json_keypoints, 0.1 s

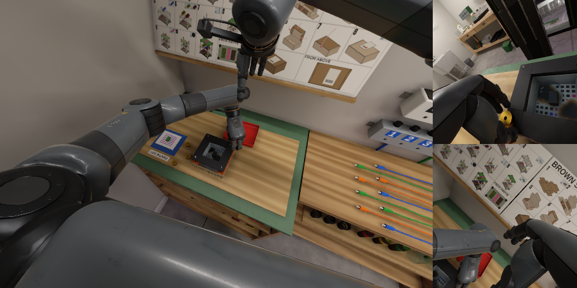R 503 47 453, 0 0 -100, 100 0 0, 96, tips 17 -13 122, 29 106 123, 6 107 125, -18 107 121. L 540 61 104, 0 -1 -100, 82 57 -1, 35, tips 17 -21 123, 26 -72 125, 6 -73 124, -13 -40 66. Base. Head 16 56. Camera 119 17 713, 54 16 -83, 28 -96 0
{"right": {"points": [503.6, 47.0, 573.2, 445.5, 47.2, 453.2, 561.5, 47.2, 453.1], "thumb": [16.8, -12.7, 121.9], "index": [29.1, 106.0, 123.5], "middle": [5.6, 107.0, 124.6], "ring": [-18.0, 106.8, 121.1]}, "left": {"points": [540.6, 61.7, 224.0, 562.8, 76.8, 103.9, 517.8, 45.2, 104.2], "thumb": [17.0, -20.9, 123.4], "index": [25.8, -71.9, 124.9], "middle": [5.6, -72.9, 124.5], "ring": [-13.1, -40.1, 66.5]}, "base": [0.0, 0.0, 0.000], "head": [0.279, 0.977]}

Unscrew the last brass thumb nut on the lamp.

{"right": {"points": [502.8, 49.1, 573.4, 444.7, 49.1, 453.4, 560.7, 49.1, 453.4]}, "left": {"points": [540.7, 61.6, 224.9, 562.7, 76.9, 104.7, 517.3, 45.3, 105.1], "thumb": [17.2, -21.0, 123.4], "index": [26.2, -71.3, 124.9], "middle": [5.6, -73.4, 124.4], "ring": [-13.3, -40.7, 65.8]}, "base": [-0.1, 0.0, 0.000], "head": [0.280, 0.977]}
